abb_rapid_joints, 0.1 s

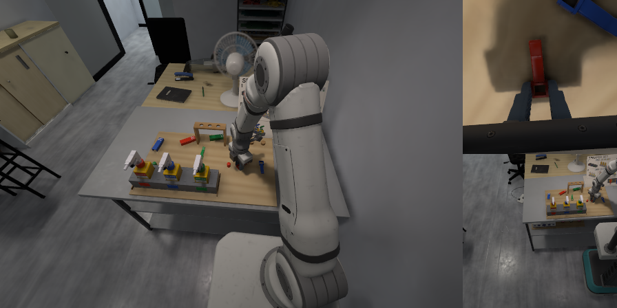R joints -22 34 120 0 26 73, 479 171 806, 0 0 -100, -77 -64 0, 21. Torso joints 463. Base. Camera -1 158 1489, 62 7 -78, 11 -99 0
MoveAbsJ [-22.3,33.9,119.9,-0.2,26.1,72.5], vmax, fine, tool0;
g_MoveTo 21.1;
Set_torso [463.5];
Set_base [0.0,0.0,0.0];

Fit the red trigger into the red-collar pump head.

MoveAbsJ [-23.1,31.4,119.7,-1.2,28.9,72.7], vmax, fine, tool0;
g_MoveTo 0.0;
